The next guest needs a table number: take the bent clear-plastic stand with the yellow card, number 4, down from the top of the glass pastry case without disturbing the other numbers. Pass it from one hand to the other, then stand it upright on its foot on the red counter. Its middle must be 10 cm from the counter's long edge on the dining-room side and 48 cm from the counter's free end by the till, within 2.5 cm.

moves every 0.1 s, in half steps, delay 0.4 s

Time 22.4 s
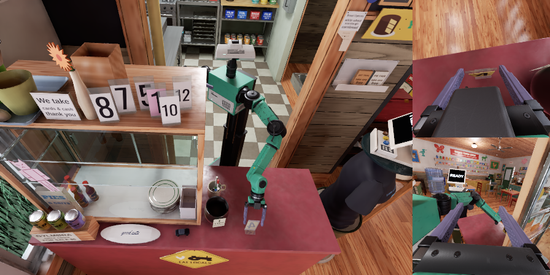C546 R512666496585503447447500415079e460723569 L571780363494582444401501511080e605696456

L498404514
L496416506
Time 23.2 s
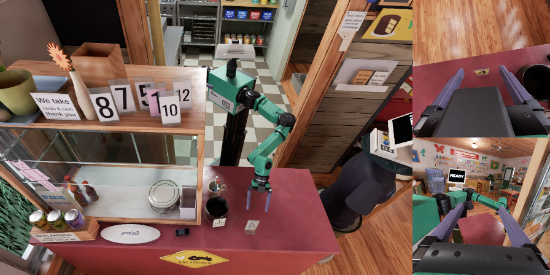C546 R512666496585503447447500415079e460723569 L571749367494582444401500511080e616692463

hold
hold
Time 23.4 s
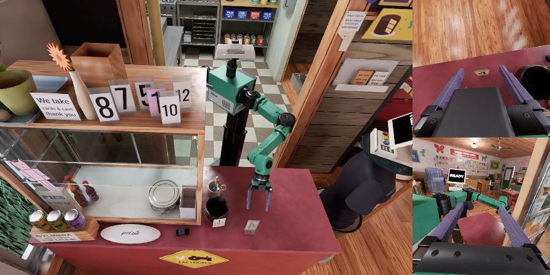C546 R512666496585503447447500415079e460723569 L571748367494582444401500511080e616692463

hold
hold
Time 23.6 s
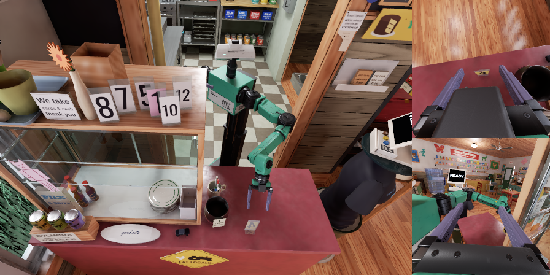C546 R512666496585503447447500415079e460723569 L571748367494582444401500511080e616692463

hold
hold
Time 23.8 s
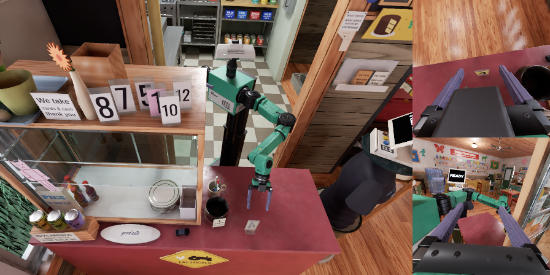C546 R512666496585503447447500415079e460723569 L571748367494582444401500511080e616692463

hold
hold
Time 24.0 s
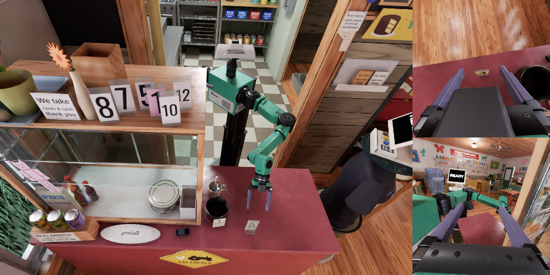C546 R512666496585503447447500415079e460723569 L571748367494582444401500511080e616692463

hold
hold
